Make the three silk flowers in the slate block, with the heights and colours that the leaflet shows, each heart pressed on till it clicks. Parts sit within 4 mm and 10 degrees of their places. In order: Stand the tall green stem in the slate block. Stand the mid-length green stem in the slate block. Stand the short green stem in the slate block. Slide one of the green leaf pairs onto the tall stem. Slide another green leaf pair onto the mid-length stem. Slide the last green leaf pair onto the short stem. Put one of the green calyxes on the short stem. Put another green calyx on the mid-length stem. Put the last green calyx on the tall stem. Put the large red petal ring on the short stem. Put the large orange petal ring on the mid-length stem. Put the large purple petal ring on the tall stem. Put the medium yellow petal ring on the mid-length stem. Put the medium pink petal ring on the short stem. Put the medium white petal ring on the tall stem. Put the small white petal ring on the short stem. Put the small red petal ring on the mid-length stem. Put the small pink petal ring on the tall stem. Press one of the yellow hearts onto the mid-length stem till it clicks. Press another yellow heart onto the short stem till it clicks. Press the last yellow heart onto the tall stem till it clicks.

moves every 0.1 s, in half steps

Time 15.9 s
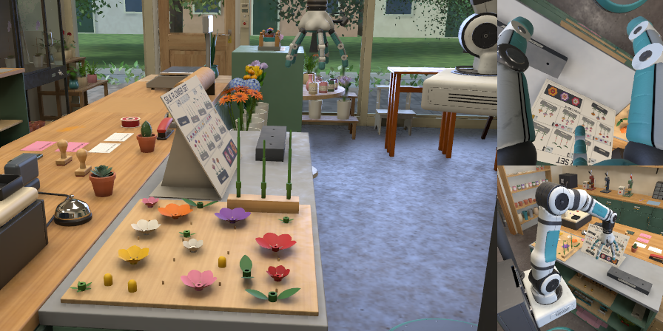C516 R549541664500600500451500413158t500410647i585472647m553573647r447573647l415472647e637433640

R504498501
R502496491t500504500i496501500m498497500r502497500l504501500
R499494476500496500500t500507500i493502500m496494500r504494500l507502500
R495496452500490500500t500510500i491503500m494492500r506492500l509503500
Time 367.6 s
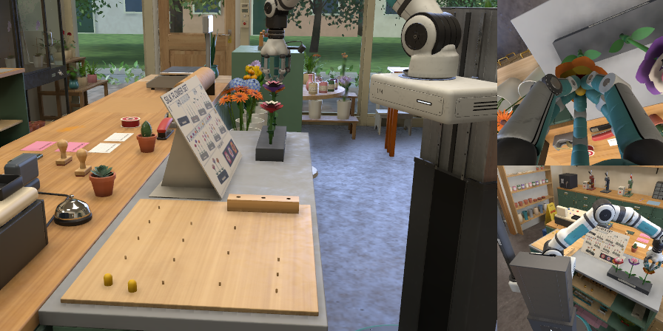C516 R524565739500600500402500482013t500487648i513496647m509513647r491513647l486496647e578460664

Ri501500499m500501499r499500499l499500499
R501494498t500495499i504499499m503504499r497503499l496498499
Rt500491499i509497499m505507499r495507499l491497499
Rt500491499i509497500m505507500r495507500l491497500
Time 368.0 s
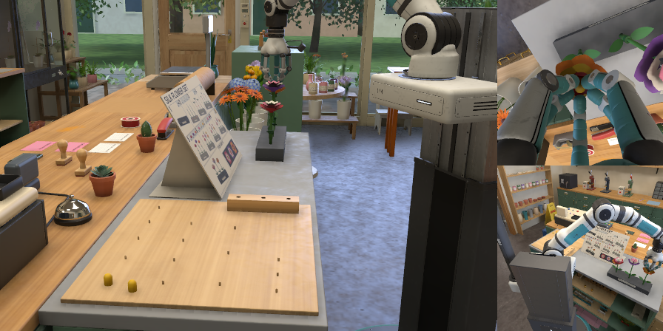C516 R524565739500600500402500482021t500483647i516495645m511515646r489515646l483494645e578459664

Rt500494500i506498501m503504501r497504501l494498501
Rm501501501r499501501l498500501
Rl500500501
Rr501499500
R501496498t500501500i499500500m499499500r501499500
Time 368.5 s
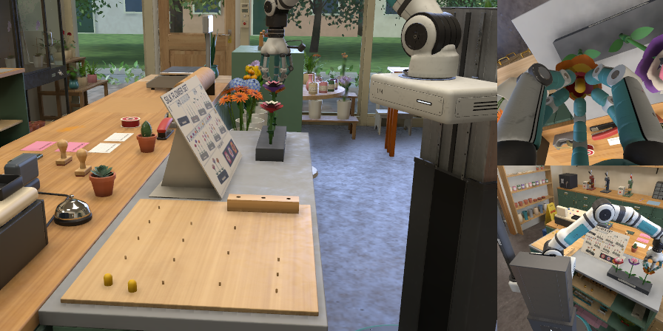C516 R524565739500600500402500482031t500477647i522493646m514519647r486519647l478493647e578460664

R501480498t500502499i497500499m498497499r502497499l503501499
R503460497t500506497i492502496m495493496r505493496l508502496
R501448486t500501500i499500500m500499500r501500500l501500500
R496450471t500499501m501501501r499502501
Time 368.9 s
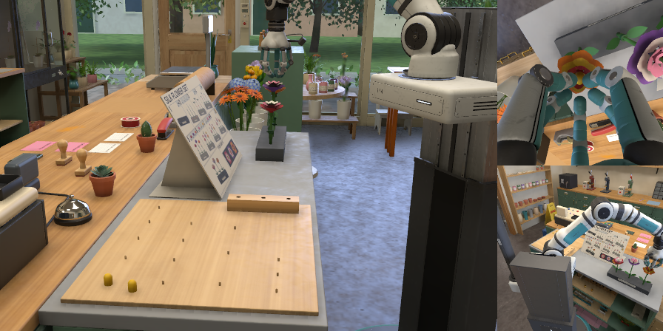C516 R524558738500600500402500482021t500481645i517494644m511515645r489515645l482494645e580457662

R488462436500498500500
R479472403498494499500
R475484379498492499500
R474494370500494500500
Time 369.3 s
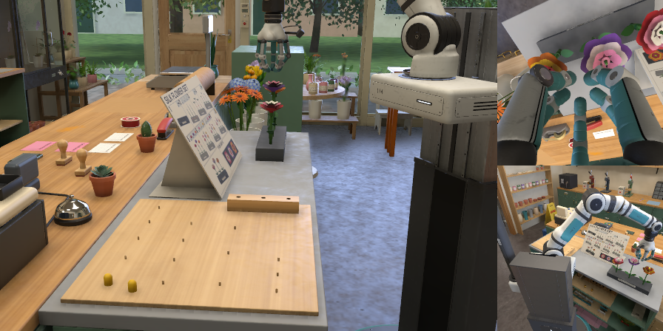C516 R519552719500600500402500479027t500478646i520493646m513517647r487518647l479493646e581448650

R475502369499492502500
R474506370499490502500
R472510369498490499500
R472512369498490499500
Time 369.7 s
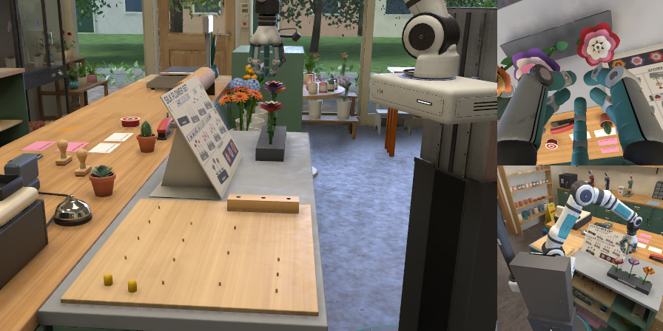C516 R513553691500600500404500472028t500478646i520493646m513517647r487518647l479493646e583441636

R471514371499490502500
R473516372499488502500
R473518372497488500500
R471518371497488500500
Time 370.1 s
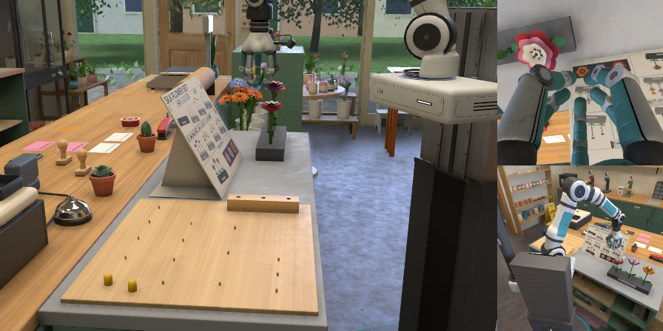C516 R507557663500600500407500464028t500478646i520493646m513517647r487518647l479493646e583438626

R470520372499488502500
R471520374500486500500
R471522374498486499500
R470524372497488500500
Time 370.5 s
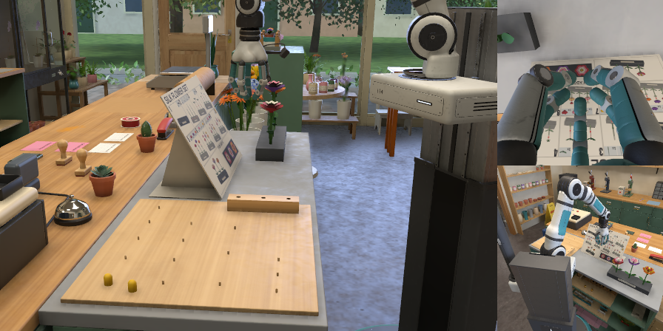C516 R500562635501600501411501455028t500478646i520493646m513517647r487518647l479493646e580438618

R469524374499488502500
R467524375499486502500
R469526377497486500500
R469526377497488500500
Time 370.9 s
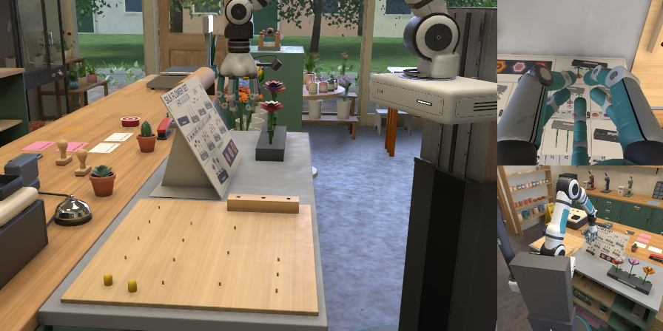C516 R493568608501600500415501447028t500478646i520493646m513517647r487518647l479493646e573442609

R466526377499488502500
R464528376499488502500
R464528376497488500500
R465530379497488500500
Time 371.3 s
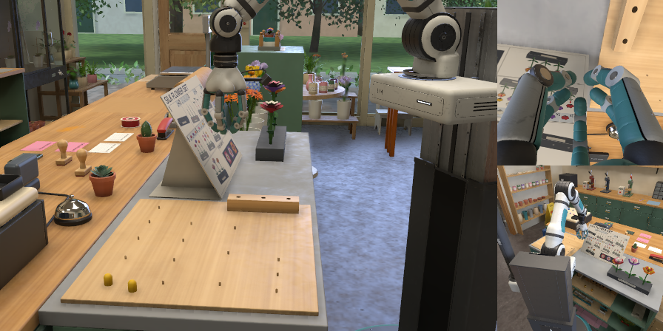C516 R485574580501600500420501440028t500478646i520493646m513517647r487518647l479493646e564449598

R463530380499488502500
R461532380499488502500
R458534381499490502500
R457536382497492500500
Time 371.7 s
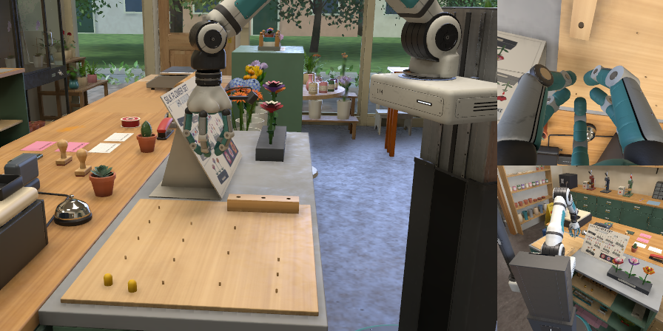C516 R477581553501600501426501433028t500478646i520493646m513517647r487518647l479493646e554461585

R455536384497492500500
R452538388497492503500
R452538404497494503500
R451538421499496502500
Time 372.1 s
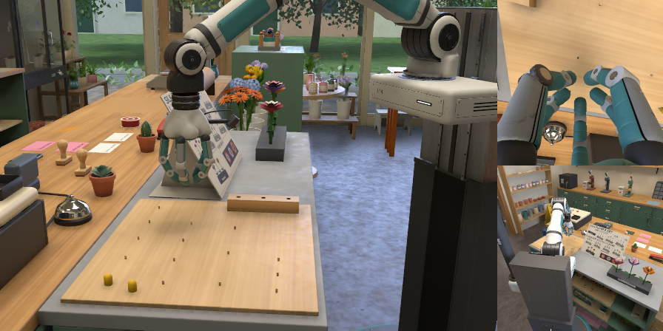C516 R466590529500600500430500429028t500478646i520493646m513517647r487518647l479493646e547480572

R453532444499496502500
R461528468
R473516489
R488506498
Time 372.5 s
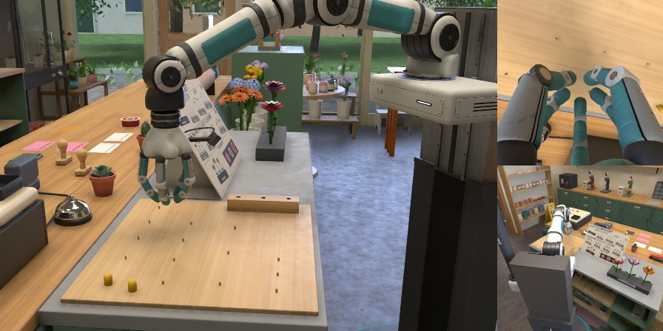C516 R458596520500600500431500428028t500478646i520493646m513517647r487518647l479493646e542499567

R497498503
hold
hold
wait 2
R503498505
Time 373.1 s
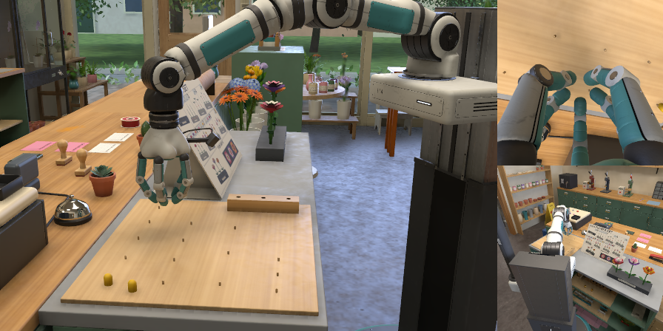C516 R457596520500600500431500428028t500478646i520493646m513517647r487518647l479493646e542499568

R504498508
hold
R502496504
hold
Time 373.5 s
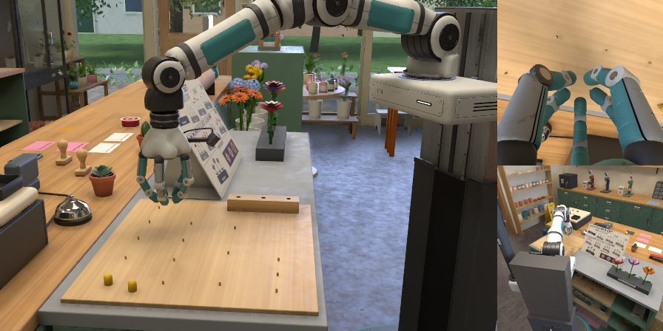C516 R458596521500600500431500428028t500478646i520493646m513517647r487518647l479493646e542498568

hold
B499504499
B498515496
B495528491
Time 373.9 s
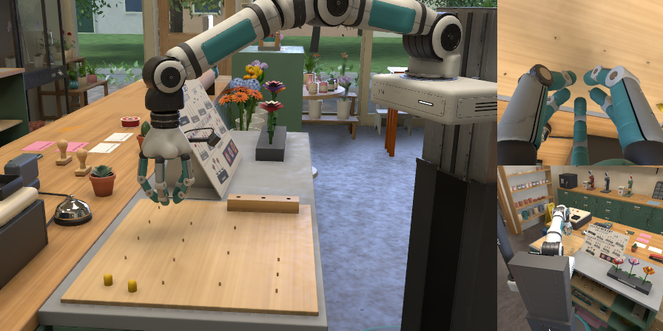C516 R459596519500600500430500428028t500478646i520493646m513517647r487518647l479493646e543498566

B493540487
B493547484
B493548484
B493544485
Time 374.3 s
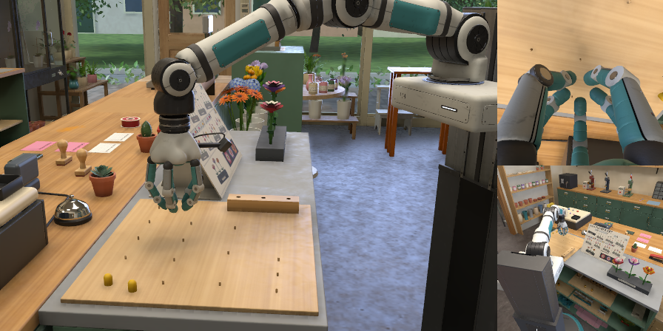C516 R465596509500600500427500432028t500478646i520493646m513517647r487518647l479493646e550498553

B494536488
B496524492
B498511496
B501507497
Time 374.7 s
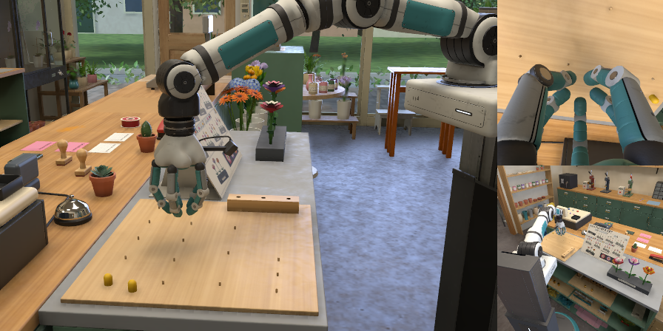C516 R467596505500600500426500433028t500478646i520493646m513517647r487518647l479493646e554498546

B505514495
B508525491
B510536488
B512546484
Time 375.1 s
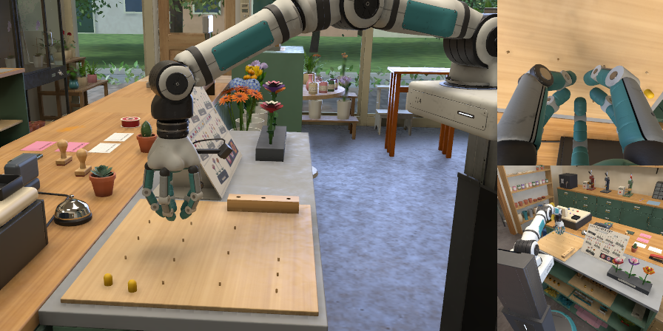C516 R464596498500600500424500435028t500478646i520493646m513517647r487518647l479493646e553499538

B515553481
B517558479
B518561478
B519563477
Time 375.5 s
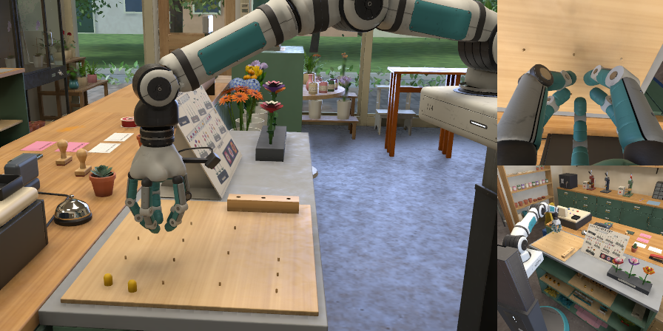C516 R459596483500600500420500441028t500478646i520493646m513517647r487518647l479493646e550499518

B519563478
B518562479
B516558480
B515551481
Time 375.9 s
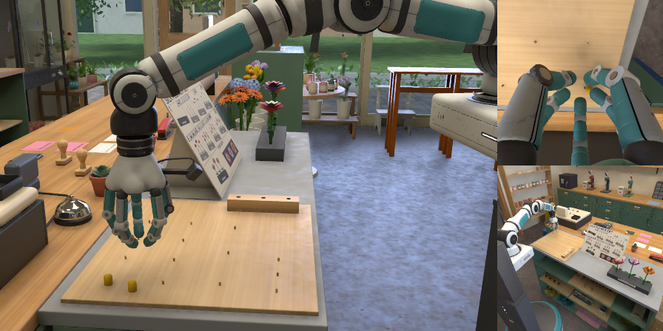C516 R453596467500600500416500446028t500478646i520493646m513517647r487518647l479493646e546498497

B513543484
B510535487
B507526491
B504515495
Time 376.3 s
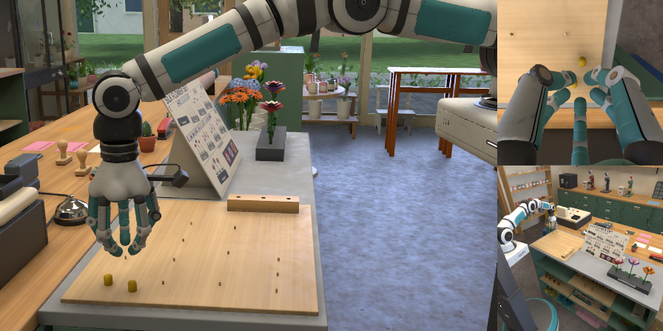C516 R448596460500600500414500449028t500478646i520493646m513517647r487518647l479493646e542498485

hold
hold
hold
hold
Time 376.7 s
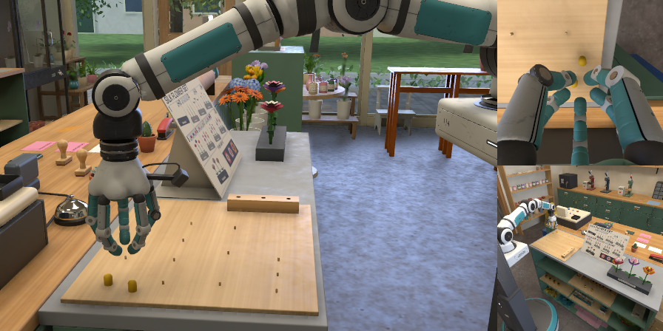C516 R448596461500600500414500449028t500478646i520493646m513517647r487518647l479493646e542498484

hold
R506508499
R510518500
R511528499
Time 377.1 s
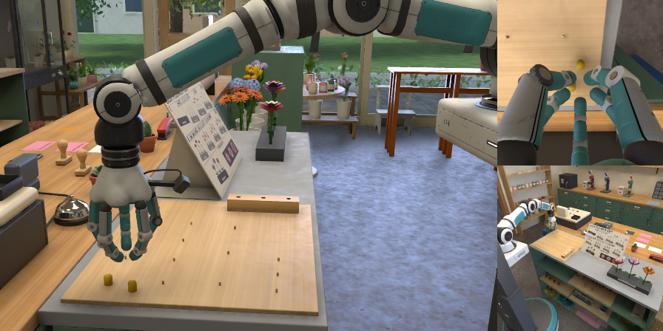C516 R449599460500600500414500449028t500478646i520493646m513517647r487518647l479493646e542499483

R511534499
R510540498500498500500
R507540498
R504534501
